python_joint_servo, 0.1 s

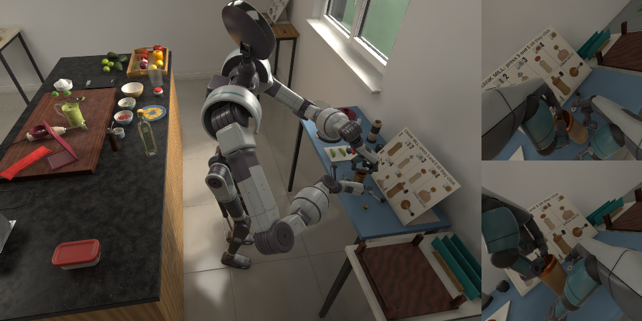R joints 47 46 -74 112 -17 -41 149, 643 -15 911, 37 80 -47, 91 -42 -1, 86, tips 22 -14 152, 22 130 153, 8 54 93. L joints 54 26 -56 111 22 -91 55, 650 -5 977, -1 0 -100, -100 7 1, 7, tips 24 -37 133, 27 -74 135, 9 -54 85. Torso joints 554. Base. Camera 217 -1126 2036, -12 71 -69, 99 17 0
right.servo_j([0.826, 0.801, -1.291, 1.959, -0.294, -0.708, 2.593])
right.gripper.move(0.086)
right.move_thumb(0.022, -0.014, 0.152)
right.move_index(0.022, 0.130, 0.153)
right.move_middle(0.008, 0.054, 0.093)
left.servo_j([0.947, 0.454, -0.971, 1.946, 0.384, -1.596, 0.963])
left.gripper.move(0.007)
left.move_thumb(0.024, -0.037, 0.133)
left.move_index(0.027, -0.074, 0.135)
left.move_middle(0.009, -0.054, 0.085)
torso.move(0.554)
base.move(0.000, 0.000, 0.000)

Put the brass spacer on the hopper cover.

right.gripper.move(0.081)
right.move_thumb(0.022, -0.007, 0.154)
right.move_index(0.022, 0.128, 0.154)
right.move_middle(0.008, 0.055, 0.093)
left.gripper.move(0.003)
left.move_thumb(0.024, -0.040, 0.132)
left.move_index(0.027, -0.072, 0.134)
left.move_middle(0.009, -0.054, 0.084)
